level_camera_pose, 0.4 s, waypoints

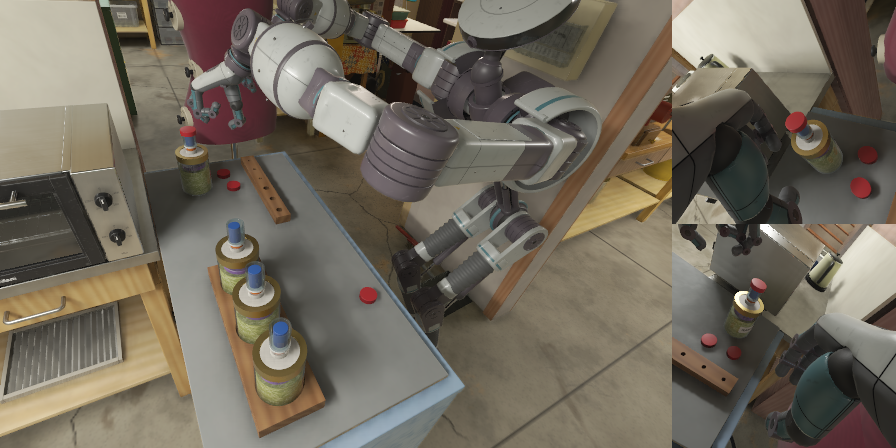R -191 415 1144, -1 100 1, -86 0 -51, 47, tips 22 24 153, 34 91 155, 9 92 155. L -253 419 847, 0 100 -1, 99 0 -15, 31, tips 23 -22 140, 24 -92 138, 8 -54 92. Camera 673, 7 64 76, 99 -11 0
R452604536499600501414500449047t500500500i500500500m500500500 L437605462500600499599500485031t500500500i500500500m500500500

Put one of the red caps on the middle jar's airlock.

L430613482500600500597500474032t501500497i500499500m500500502
